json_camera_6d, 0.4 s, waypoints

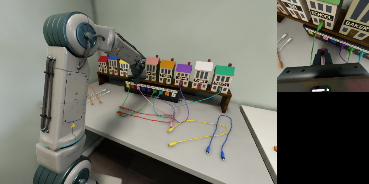R -12 -67 821, -4 42 90, 100 -1 5, 10. Base. Camera 430, 1 -90 -43
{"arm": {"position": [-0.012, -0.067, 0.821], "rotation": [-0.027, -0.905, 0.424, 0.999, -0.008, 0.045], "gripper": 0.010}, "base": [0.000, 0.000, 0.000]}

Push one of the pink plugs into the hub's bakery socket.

{"arm": {"position": [-0.023, -0.044, 0.866], "rotation": [0.203, -0.895, 0.397, 0.966, 0.118, -0.229], "gripper": 0.000}, "base": [0.000, 0.000, -0.001]}
